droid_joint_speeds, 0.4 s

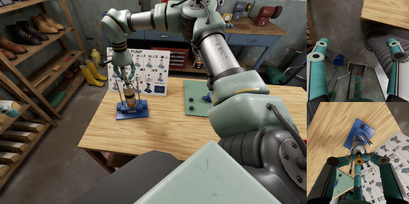R joints 111 31 -115 79 -99 96 -139, 579 -218 256, 0 0 -100, 89 -46 0, 18, tips 0 -14 146, 16 10 145, -17 9 146. L joints 119 44 -93 106 -109 125 -70, 438 216 395, 0 0 -100, 0 -100 0, 142, tips 0 82 147, 71 -41 147, -71 -41 147. Torso joints 427. Base. Head -35 48. Camera 92 -45 640, 55 -38 -74, -57 -82 0

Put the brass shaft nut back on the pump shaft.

[-0.03, 0.00, 0.00, 0.00, -0.01, -0.03, 0.02, 0.98, 0.000, 0.000, 0.000, 0.000, 0.000, 0.000, 0.000, 0.000, 0.000, 0.00, 0.00, 0.00, 0.00, 0.00, 0.00, 0.00, 0.00, 0.000, 0.000, 0.000, 0.000, 0.000, 0.000, 0.000, 0.000, 0.000, 0.000, 0.000, 0.000, 0.000, 0.00, 0.00]
